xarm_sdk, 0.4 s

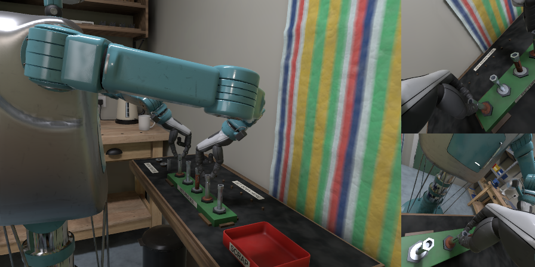R 431 -65 118, 1 0 -100, -70 72 0, 3, tips 16 34 124, 16 60 125, 6 45 63. L 432 161 116, 0 0 -100, -99 11 0, 5, tips 15 -32 124, 16 -58 125, 7 -45 63. Base. Camera 37 -815 422, 43 88 -21, 90 -43 4
right.set_servo_cartesian([430.8, -65.1, 117.6, -179.9, 0.4, -135.9])
right.set_gripper_position(31)
right.move_thumb(15.6, 34.0, 123.7)
right.move_index(15.5, 60.2, 125.3)
right.move_middle(6.1, 44.7, 63.0)
left.set_servo_cartesian([432.1, 160.6, 116.2, -180.0, -0.2, -96.2])
left.set_gripper_position(41)
left.move_thumb(15.4, -32.1, 124.4)
left.move_index(15.9, -58.2, 125.2)
left.move_middle(6.8, -45.3, 62.7)
base.move(0.0, 0.0, 0.0)

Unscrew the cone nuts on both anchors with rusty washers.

right.set_servo_cartesian([430.6, -65.4, 117.6, -179.7, 0.0, -107.4])
right.set_gripper_position(0)
right.move_thumb(16.1, 43.6, 120.7)
right.move_index(16.7, 50.2, 122.2)
right.move_middle(6.1, 44.7, 62.9)
left.set_servo_cartesian([432.1, 161.0, 116.5, -179.8, 0.1, -67.5])
left.set_gripper_position(0)
left.move_thumb(16.7, -42.5, 121.5)
left.move_index(17.9, -48.8, 121.6)
left.move_middle(6.8, -45.3, 62.6)
base.move(0.0, 0.1, 0.0)
